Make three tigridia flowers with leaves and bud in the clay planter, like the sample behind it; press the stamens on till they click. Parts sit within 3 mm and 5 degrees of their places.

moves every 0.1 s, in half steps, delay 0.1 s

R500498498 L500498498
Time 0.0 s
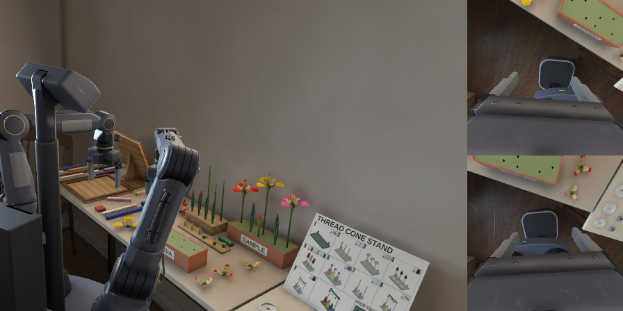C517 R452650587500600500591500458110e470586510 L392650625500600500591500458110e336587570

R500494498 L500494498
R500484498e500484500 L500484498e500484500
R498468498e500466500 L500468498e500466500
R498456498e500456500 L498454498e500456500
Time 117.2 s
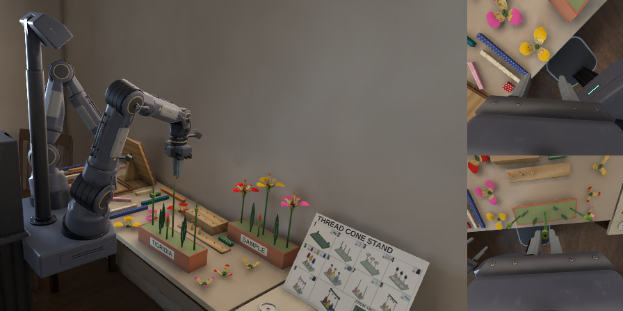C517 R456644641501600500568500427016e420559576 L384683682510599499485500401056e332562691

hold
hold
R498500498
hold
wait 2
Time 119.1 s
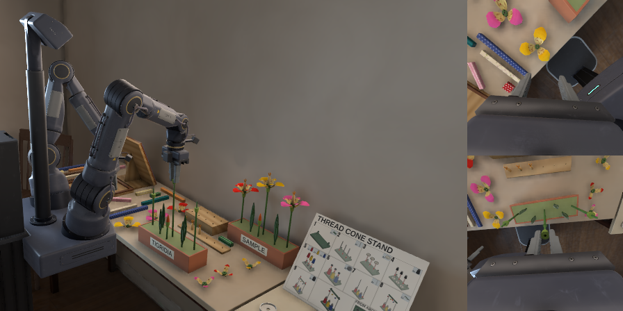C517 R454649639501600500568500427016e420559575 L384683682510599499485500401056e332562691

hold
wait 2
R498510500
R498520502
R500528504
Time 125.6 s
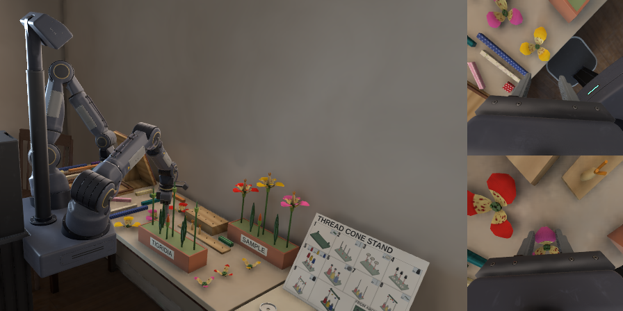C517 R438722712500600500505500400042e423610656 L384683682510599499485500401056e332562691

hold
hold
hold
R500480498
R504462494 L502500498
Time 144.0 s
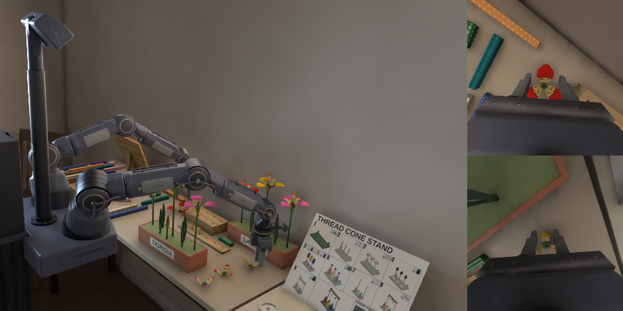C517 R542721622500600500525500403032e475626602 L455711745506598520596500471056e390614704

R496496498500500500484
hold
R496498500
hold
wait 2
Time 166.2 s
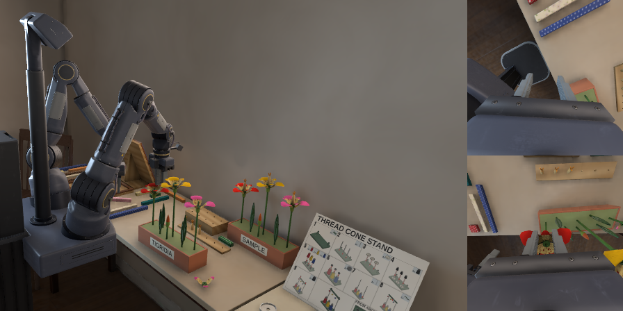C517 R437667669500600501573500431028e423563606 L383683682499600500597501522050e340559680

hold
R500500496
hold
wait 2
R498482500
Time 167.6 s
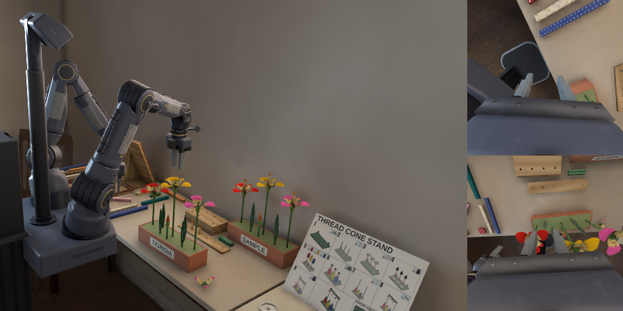C517 R457644667500600501571501429032e425562597 L383683682499600500597501522050e340559680

R597492456500504500500
R595504444
R587512434498504498500
R578520428
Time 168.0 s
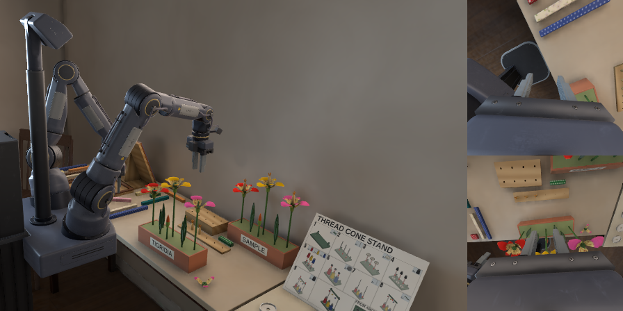C517 R480643654500600501569500427032e432565595 L383683682499600500597501522050e340559680

R574528424500504498500
R566534421
R560538419500504500500
R554542417
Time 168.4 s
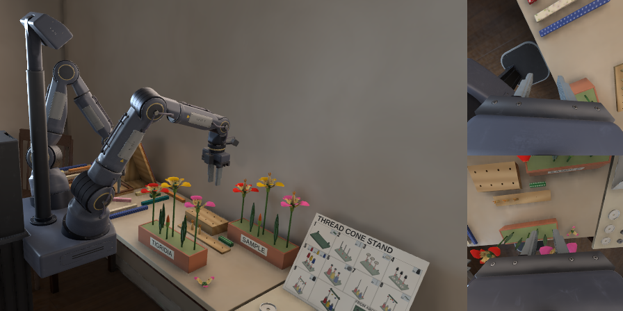C517 R494650639500600501567500426032e436566591 L383683682499600500597501522050e340559680

R550544417500502500500
R546548413500504500500
R542552411
R534556415500504498500
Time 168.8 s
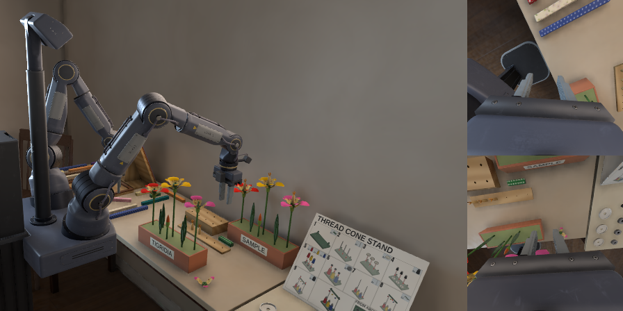C517 R505660621500600501565501424032e441569587 L383683682499600500597501522050e340559680

R528562415
R512570422498504498500
R497582430
R481588446500502500500
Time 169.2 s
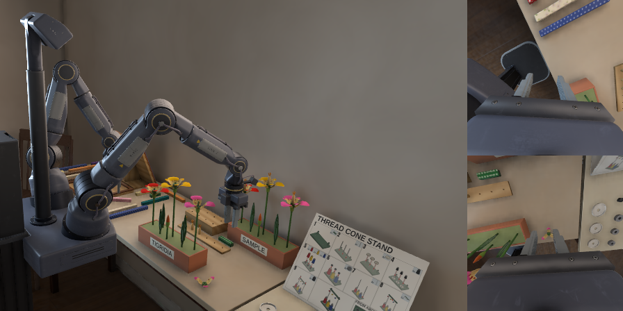C517 R510675603500600500563500423032e446573583 L383683682499600500597501522050e340559680

R469592459500504500500
R461594469
R457596473
R464586479
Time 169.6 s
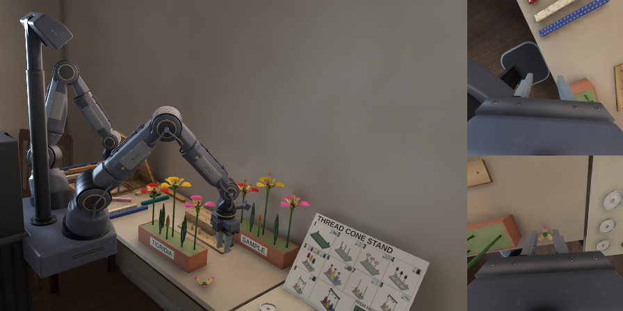C517 R504696594500600500562500421032e452578582 L383683682499600500597501522050e340559680

R468572485
R476548491
R486528494
R492514498
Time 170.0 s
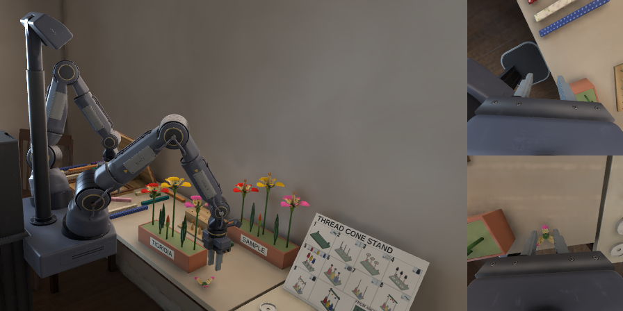C517 R498710591500600500562500422032e458584582 L383683682499600500597501522050e340559680

hold
hold
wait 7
R496496500
hold
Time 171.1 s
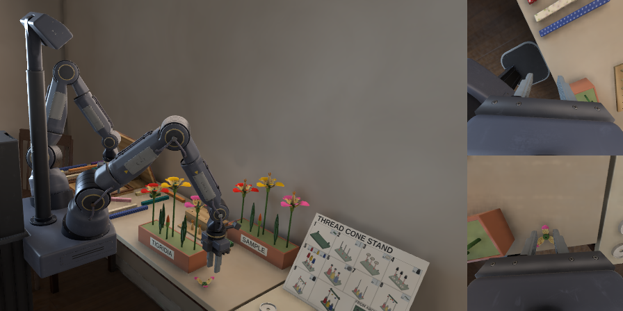C517 R498711591500600500562500422032e459585583 L383683682499600500597501522050e340559680

R498498500
hold
R498500500
R498512500
R498524500
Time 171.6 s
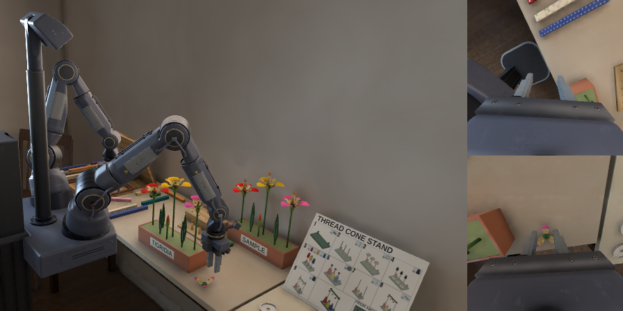C517 R497712591500600500562500422032e459585583 L383683682499600500597501522050e340559680

R498534500
R498538500
R498532500
R498520500
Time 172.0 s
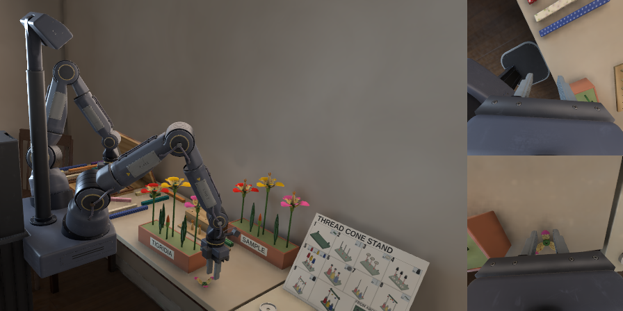C517 R497720591500600500562500422032e463590584 L383683682499600500597501522050e340559680

hold
hold
R498498498500500500485
hold
R498498500
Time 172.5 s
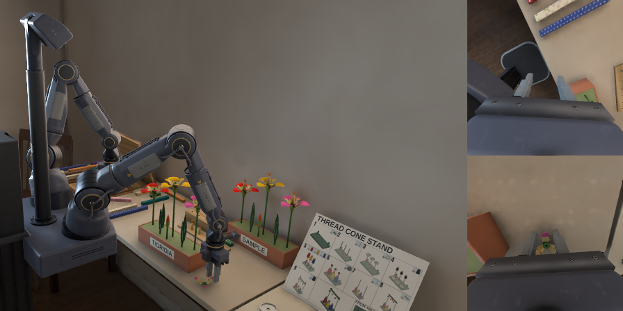C517 R497722591500600500562500422032e464592584 L383683682499600500597501522050e340559680

hold
hold
R498498500500500500496
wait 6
R498476500
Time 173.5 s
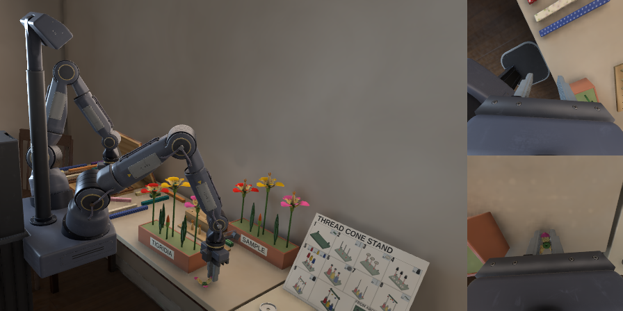C517 R497722591500600500562500422019e464592584 L383683682499600500597501522050e340559680

R498452498
R498424498
R498402498500498500500
R500392498500496500500
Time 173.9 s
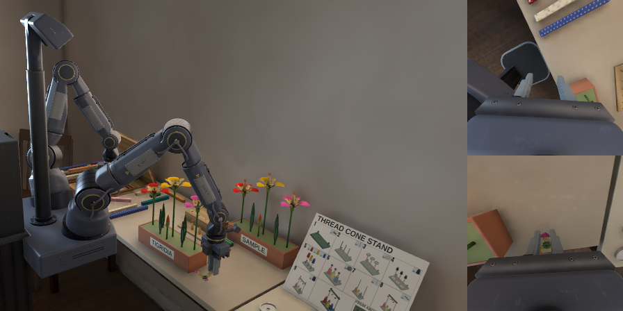C517 R498712591500600500562500422019e459585582 L383683682499600500597501522050e340559680

R500390498500494500500
R500390498500494500500
R500388498500494500500
R500390504500492500500
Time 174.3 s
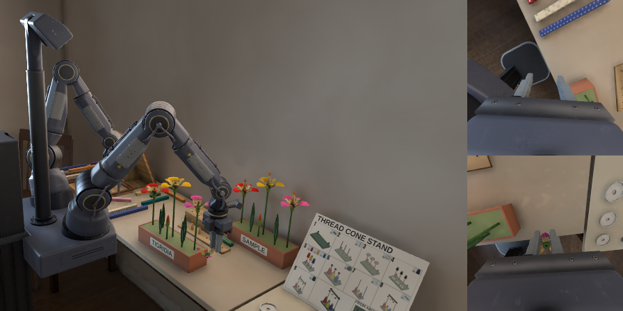C517 R498685591500600500565500424019e442570576 L383683682499600500597501522050e340559680

R498390512500492500500
R493392524498492500500
R487398536498492502500
R479408554500494502500
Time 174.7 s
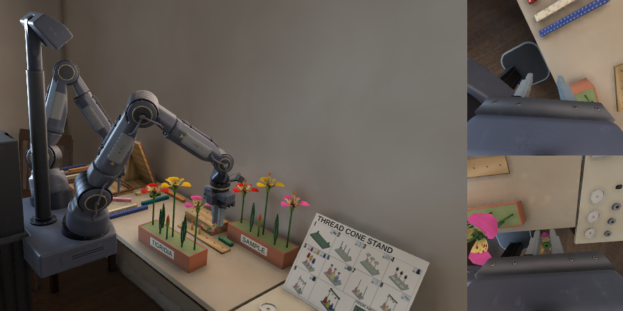C517 R498665593501600500569499428019e433565573 L383683682499600500597501522050e340559680

R473422569500494500500
R464452581
R458480587
R460502579
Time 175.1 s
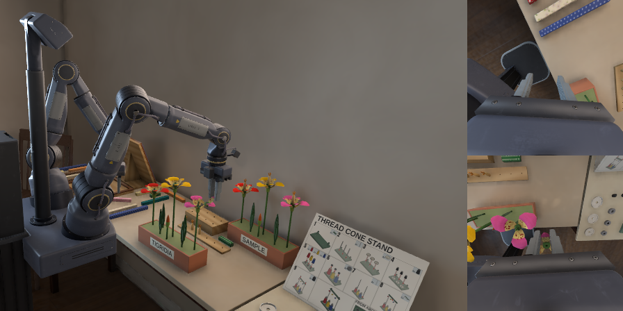C517 R492648608500600500572499431019e428562572 L383683682499600500597501522050e340559680

R465514565
R473516547
R483512528
R490506514
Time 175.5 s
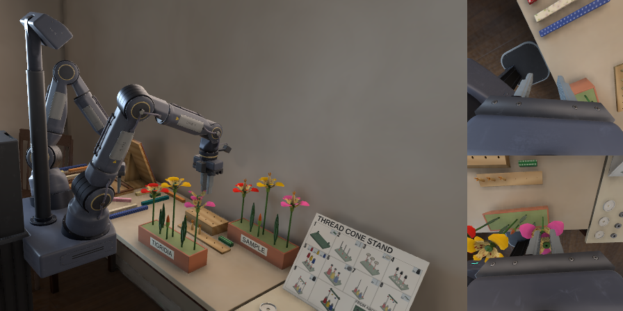C517 R485650622500600499572499431019e429562576 L383683682499600500597501522050e340559680

hold
hold
hold
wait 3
R504502500
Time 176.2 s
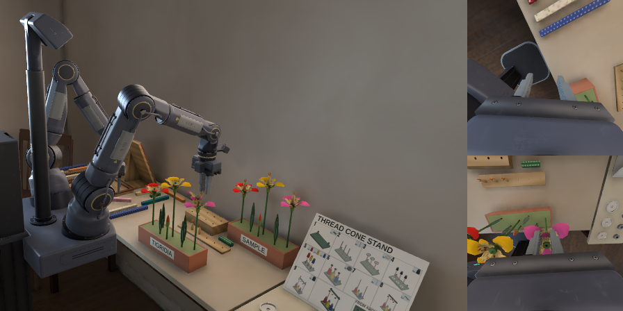C517 R484651624500600500572500431019e429562577 L383683682499600500597501522050e340559680

R506506502
R504508500
R500508500
R498508498
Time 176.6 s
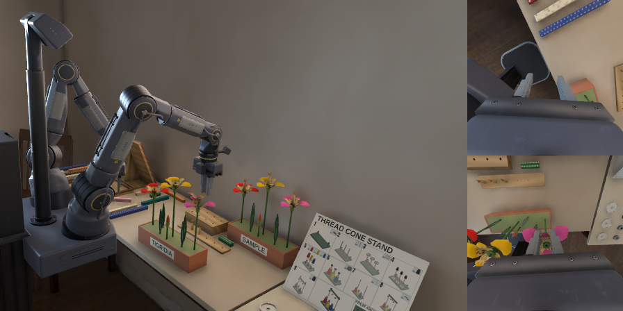C517 R486653624500600500572500431019e430563578 L383683682499600500597501522050e340559680

R498508498
R498508500
R498508500
R496508500
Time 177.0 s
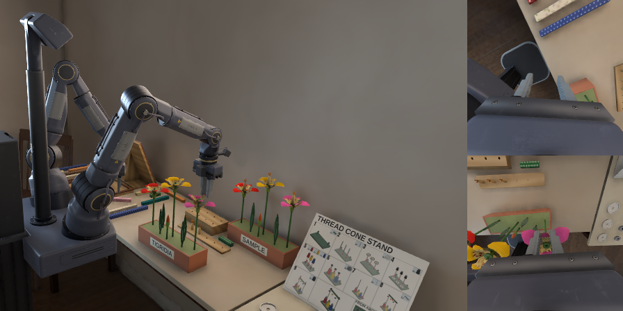C517 R486655624500600500572500431019e431563579 L383683682499600500597501522050e340559680

R496508498
hold
hold
R498498500
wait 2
R494504498504500502500
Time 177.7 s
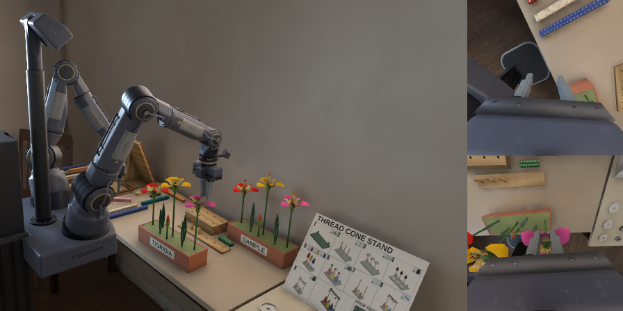C517 R486657624500600500572500431019e431563579 L383683682499600500597501522050e340559680

R490508496506500504510
R490506498504502502509
hold
hold
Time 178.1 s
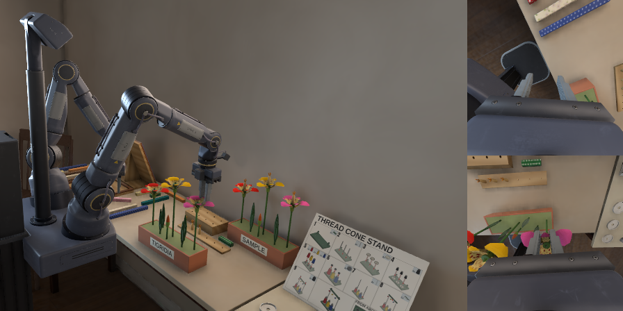C517 R484658624499600502571503430023e431563578 L383683682499600500597501522050e340559680

hold
hold
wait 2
R498484498500498500500
R500468504
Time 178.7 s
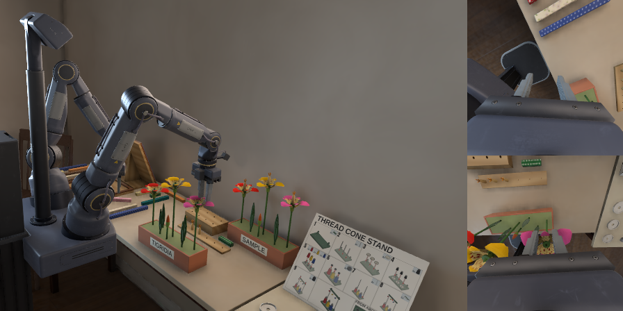C517 R484658624499600502571503430028e431563578 L383683682499600500597501522050e340559680

R503462530500494500500
R505464558500490500500
R508482582498486500500
R510502596498484500500
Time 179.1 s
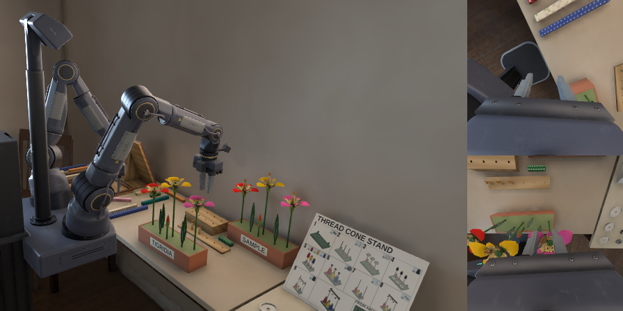C517 R485651630498600502575503434028e432564581 L383683682499600500597501522050e340559680

R510528600500484500500
R508550590500484498500
R506568578500484498500
R501578570500484498500
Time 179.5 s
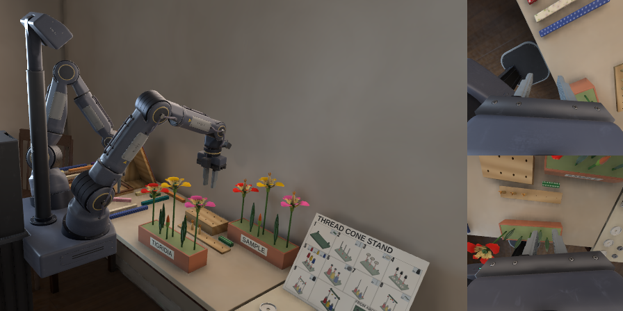C517 R488657651498600501582502443028e440570596 L383683682499600500597501522050e340559680

R497584562502484498500
R491586556502484498500
R485594550500484500500
R479594540500484500500
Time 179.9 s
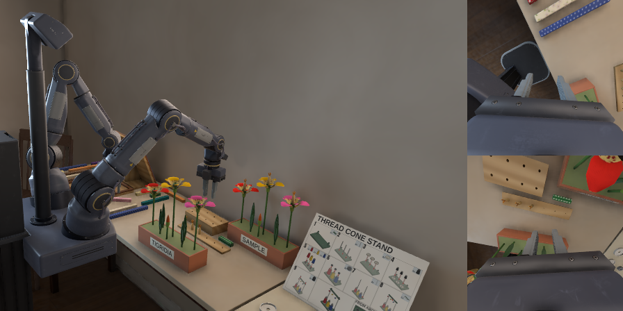C517 R488675666499600500589501454028e447580609 L383683682499600500597501522050e340559680

R475596533500484498500
R473594529500484498500
R475584525500486498500
R478568518502488498500
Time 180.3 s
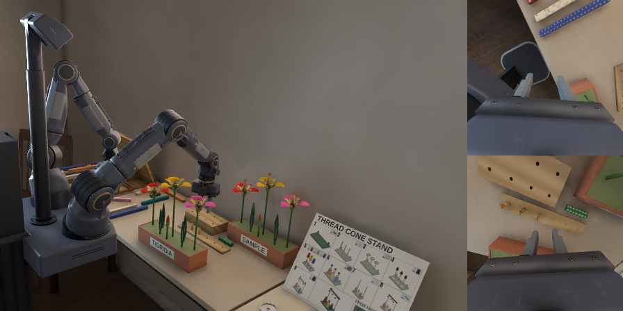C517 R483697674499600499594501465028e451590620 L383683682499600500597500522050e340559680

R484548512502492500500
R490530506500496500500
R494514502
hold
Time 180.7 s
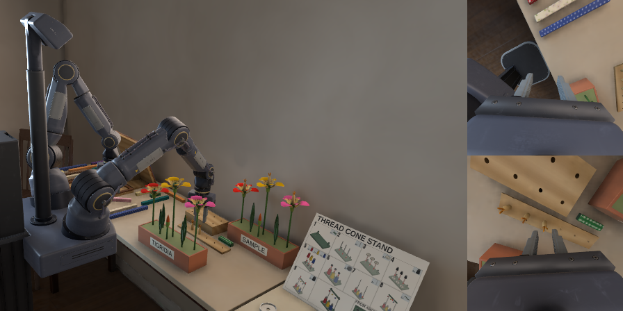C517 R480708677499600500596500471028e453597626 L383683682499600500597501522050e340559680

hold
hold
R500498500
hold
hold
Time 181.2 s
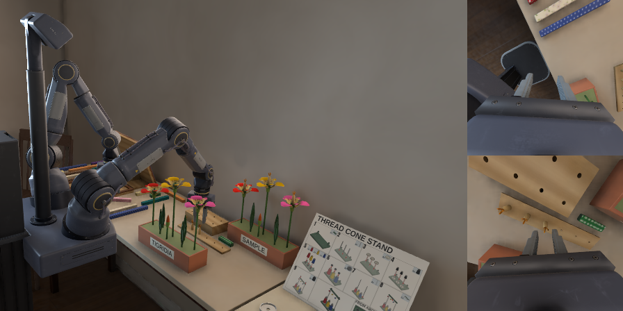C517 R480709677500600500596500471028e452597626 L383683682499600500597501522050e340559680

hold
R500514498
R500532500500498500500
R500544500
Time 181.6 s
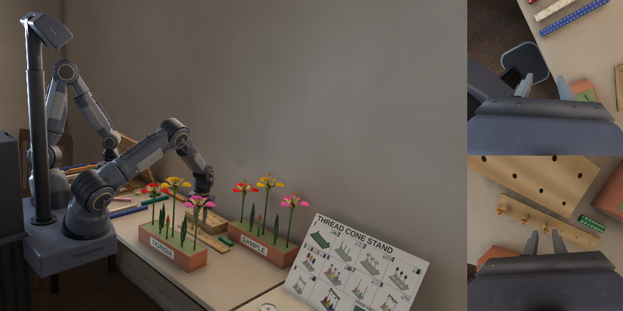C517 R480711677500600499596500471028e453598627 L383683682499600500597500522050e340559680

R502544500
R502538500
R500526500
R498512500502500498500
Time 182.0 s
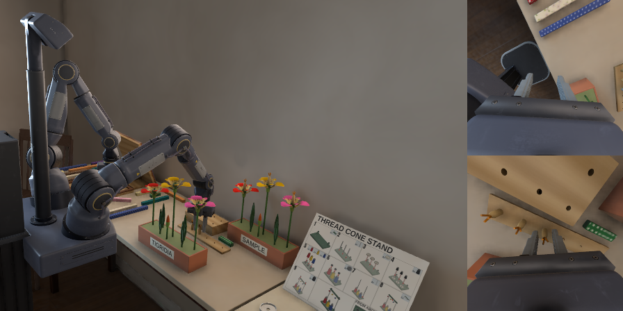C517 R480720678500600499596500472028e455604629 L383683682499600500597501522050e340559680

R498504498
hold
R500498500500500500472
hold
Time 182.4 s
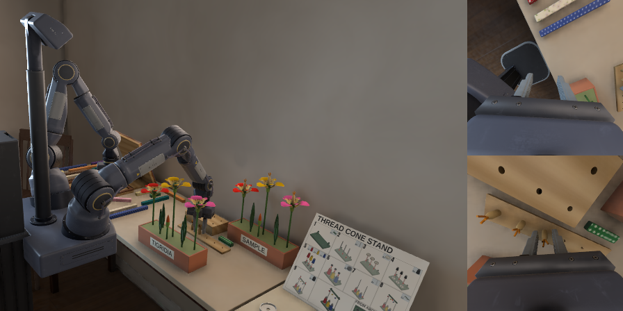C517 R480721678500600500596500472028e455605630 L383683682499600500597501522050e340559680

R498498498
hold
hold
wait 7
R498478500
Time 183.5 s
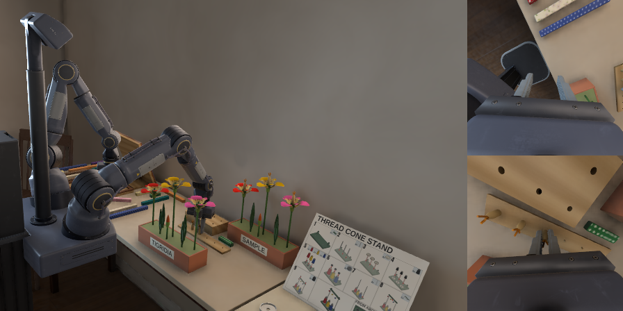C517 R480721678500600500596500472011e455605630 L383683682499600500597501522050e340559680

R498454500500502500500
R496426504500508502500
R494406508500514502500
R490396512500516500500
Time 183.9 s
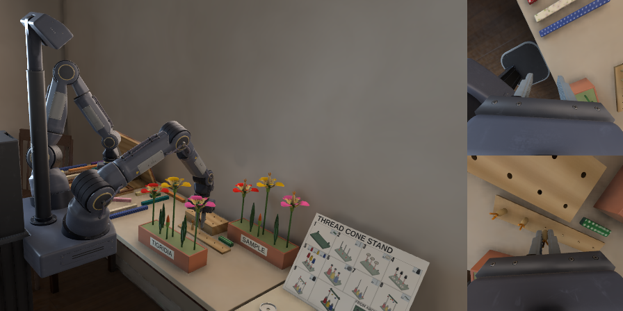C517 R480712678500600500595500469011e453599627 L383683682499600500597501522050e340559680

R484392514500518500500
R474394511500518502500
R466398503500518502500
R456402491500516502500
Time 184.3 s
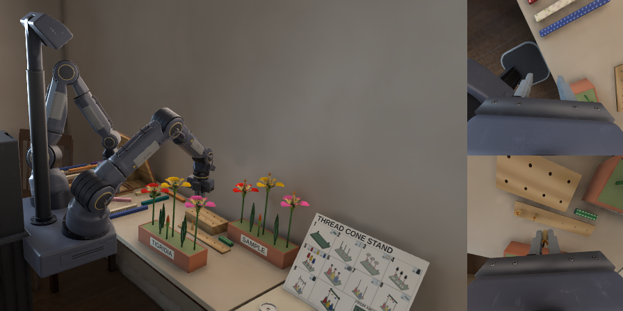C517 R477689681499600501590501457011e446587623 L383683682499600500597501522050e340559680

R446408481500516502500
R437416471500518502500
R433424465500516502500
R425430460500516502500
